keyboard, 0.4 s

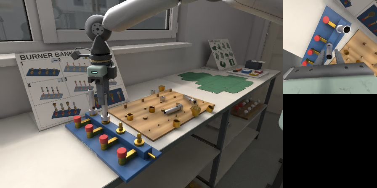R -126 225 535, 0 100 0, 16 0 99, 32. Base. Camera 358, 0 36 93, 100 -1 0

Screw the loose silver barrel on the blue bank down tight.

> q1 x32
